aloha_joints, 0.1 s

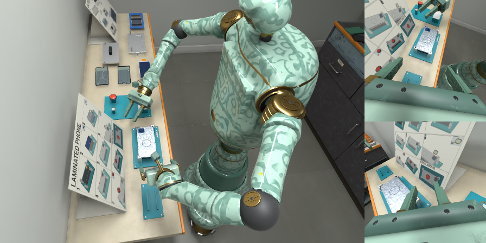R joints 57 47 -94 94 -58 -3 -60, 502 -111 100, 54 72 -44, 80 -59 2, 42. L joints 97 61 -130 108 -44 30 -93, 409 194 158, 12 -73 -67, -99 -15 -1, 110. Torso joints 451. Base. Camera 456 679 1035, -16 -61 -78, -98 17 7
[1.696, 1.066, -2.265, 1.880, -0.760, 0.518, -1.617, 1.00, 0.997, 0.826, -1.645, 1.649, -1.014, -0.047, -1.048, 0.38, 0.451, 0.000, 0.000, 0.000]

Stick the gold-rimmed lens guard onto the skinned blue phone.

[1.700, 1.086, -2.260, 1.888, -0.782, 0.531, -1.603, 1.00, 1.023, 0.833, -1.709, 1.660, -0.858, -0.249, -1.006, 0.38, 0.451, 0.000, 0.000, 0.000]
